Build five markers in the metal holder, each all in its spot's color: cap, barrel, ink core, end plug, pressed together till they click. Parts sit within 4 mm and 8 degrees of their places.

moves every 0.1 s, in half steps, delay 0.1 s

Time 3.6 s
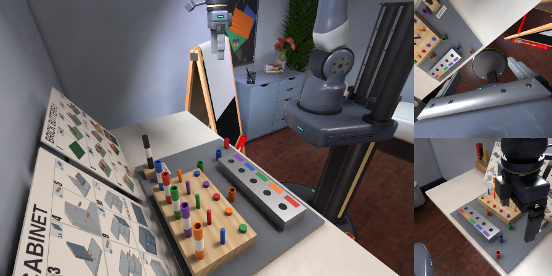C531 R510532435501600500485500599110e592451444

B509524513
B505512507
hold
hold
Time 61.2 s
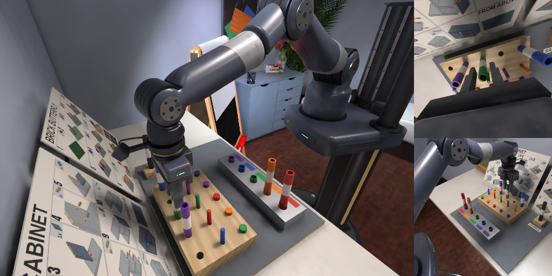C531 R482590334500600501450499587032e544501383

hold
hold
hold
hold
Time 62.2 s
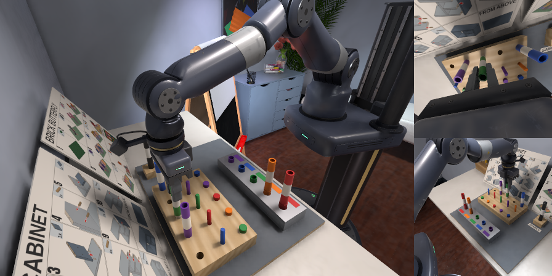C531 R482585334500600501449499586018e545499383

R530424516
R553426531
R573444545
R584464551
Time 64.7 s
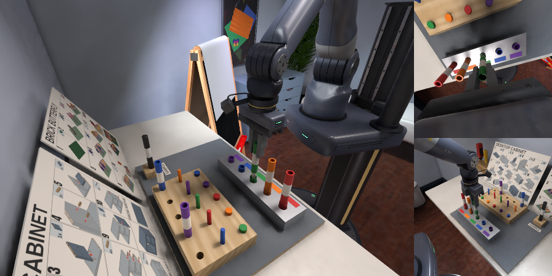C531 R533581364501600501450499586017e576461403

R501526502500500500500
R499524503
R501528502
R501526502
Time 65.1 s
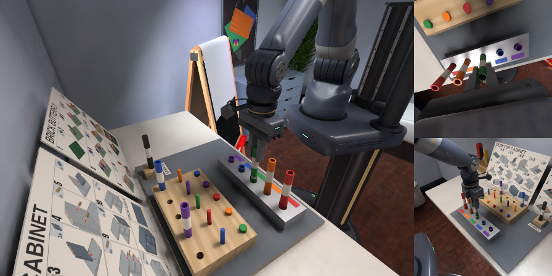C531 R533585364501600501450500586017e574462401

R501518502
hold
R501502502
R501492502
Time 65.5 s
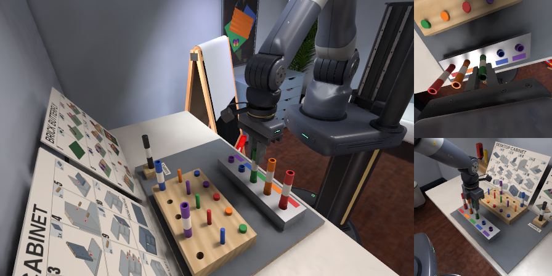C531 R533586364501600501450499586017e573463400

R501490502
R501490502
hold
hold
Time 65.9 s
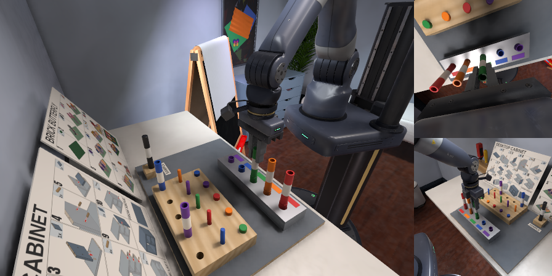C531 R533585364501600501450499586017e574463401

hold
R501502502
R501506502500500500515
R501506502
hold
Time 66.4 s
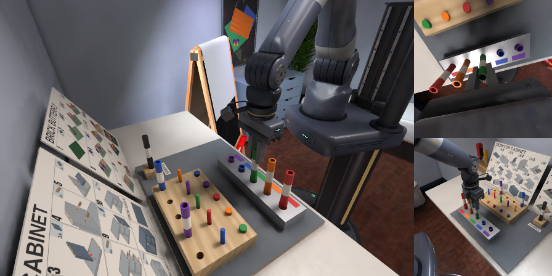C531 R533585364501600501450499587022e574463401

hold
hold
hold
R486494497498500501500
R466490490
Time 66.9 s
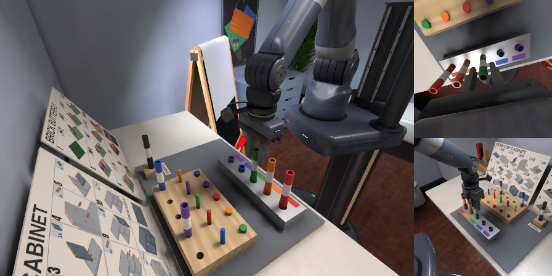C531 R532586364501600501450499586032e573463401

R437486486
R411484485
R398484490
R395486495
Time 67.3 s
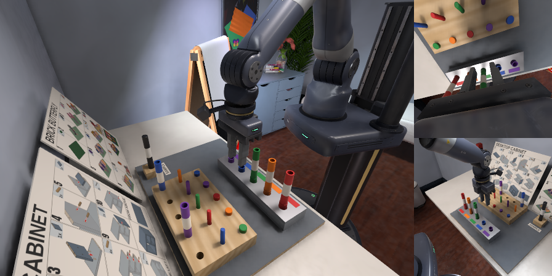C531 R517583360501600500450500587032e567466399

R393488501
R392490503
R394494504
R397498506
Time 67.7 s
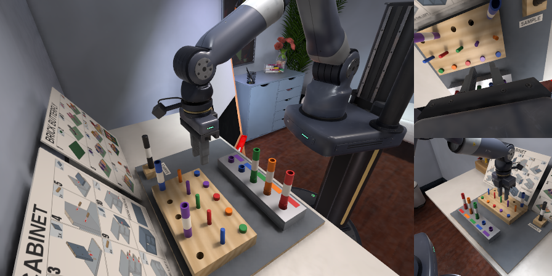C531 R493580359501600500450500587032e555476398

R403506505
R413516502
R436528495
R458538491
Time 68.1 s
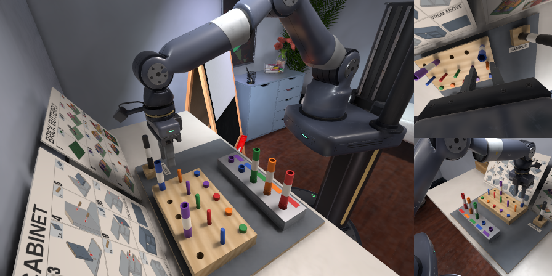C531 R473583360501600500450500587032e542490397

R479530491
R490518495
R497508497
hold
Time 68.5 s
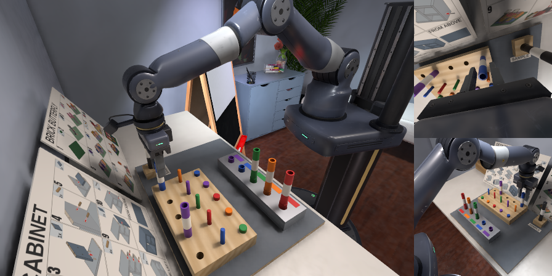C531 R468589358501600500450500587032e537499395

hold
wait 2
R503498503500498500468
hold
hold
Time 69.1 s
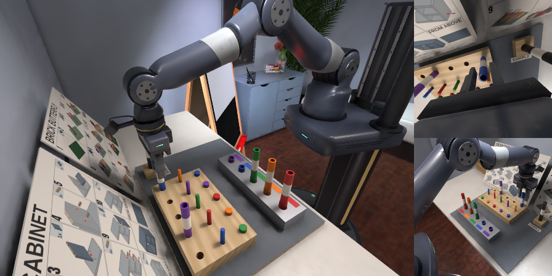C531 R468590357501600500449500586032e537499395

hold
hold
hold
hold
R501482502
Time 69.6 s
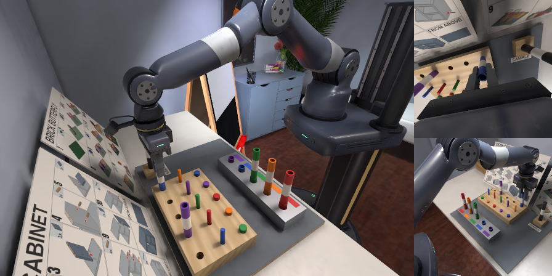C531 R468590358501600501449500586017e537499395

R501462502
R503442503
R513430506
R535424512
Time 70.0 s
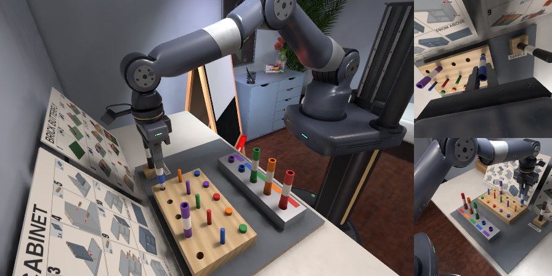C531 R468581358501600500449500586017e539496396

R559426520
R581442527
R598464531
R603484533
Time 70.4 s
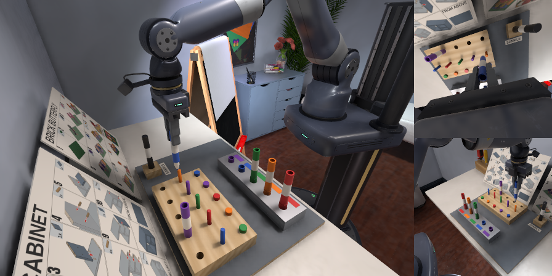C531 R482567362500600500449500586017e549480400

R604496535
R605506534
R605512532
R600520532
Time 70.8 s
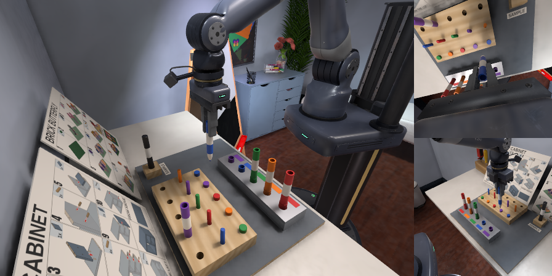C531 R505567369500600500449500586017e565465406

R591526529
R573528523
R554528518
R533526513
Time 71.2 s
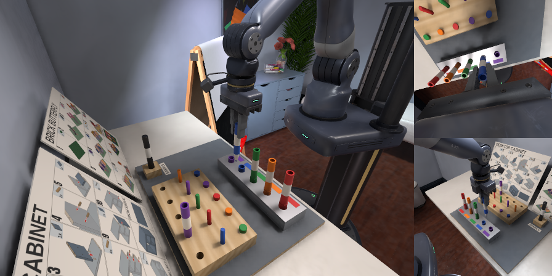C531 R523573375500600500449500586017e575459410

R516518507500502500500
R505510502
R501504502
hold
